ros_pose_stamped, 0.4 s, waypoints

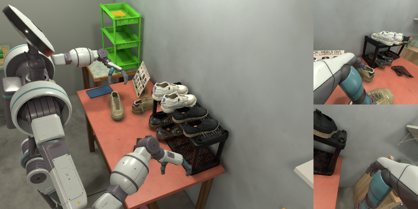R 567 -444 248, 15 -8 -99, 85 -50 17, 108, tips 22 -7 153, 30 122 154, 6 122 154. L 611 516 225, -21 -62 -76, -94 33 -1, 98, tips 22 1 153, 30 -117 155, 6 -117 155. Base. Camera -20 -1189 1399, 40 69 -61, 88 -46 7
right_pose: {position: {x: 0.5673, y: -0.4439, z: 0.2480}, orientation: {x: 0.864, y: 0.497, z: 0.045, w: 0.071}}
right_gripper: {position: 0.1083}
right_thumb: {thumb_x: 0.0216, thumb_y: -0.0065, thumb_z: 0.1528}
right_index: {index_x: 0.0297, index_y: 0.1223, index_z: 0.1543}
right_middle: {middle_x: 0.0058, middle_y: 0.1221, middle_z: 0.1542}
left_pose: {position: {x: 0.6111, y: 0.5158, z: 0.2248}, orientation: {x: 0.541, y: -0.766, z: 0.204, w: 0.282}}
left_gripper: {position: 0.0977}
left_thumb: {thumb_x: 0.0216, thumb_y: 0.0009, thumb_z: 0.1529}
left_index: {index_x: 0.0303, index_y: -0.1175, index_z: 0.1548}
left_middle: {middle_x: 0.0055, middle_y: -0.1171, middle_z: 0.1546}
base: {forward: 0.0000, left: 0.0000, turn_left: 0.000}

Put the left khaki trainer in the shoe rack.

right_pose: {position: {x: 0.5674, y: -0.4439, z: 0.2481}, orientation: {x: 0.864, y: 0.497, z: 0.044, w: 0.072}}
right_gripper: {position: 0.1084}
right_thumb: {thumb_x: 0.0217, thumb_y: -0.0066, thumb_z: 0.1528}
right_index: {index_x: 0.0298, index_y: 0.1227, index_z: 0.1543}
right_middle: {middle_x: 0.0057, middle_y: 0.1226, middle_z: 0.1540}
left_pose: {position: {x: 0.5995, y: 0.5707, z: 0.1378}, orientation: {x: 0.593, y: -0.707, z: 0.250, w: 0.293}}
left_index: {index_x: 0.0303, index_y: -0.1176, index_z: 0.1547}
left_middle: {middle_x: 0.0055, middle_y: -0.1172, middle_z: 0.1546}
base: {forward: 0.0001, left: 0.0000, turn_left: 0.000}
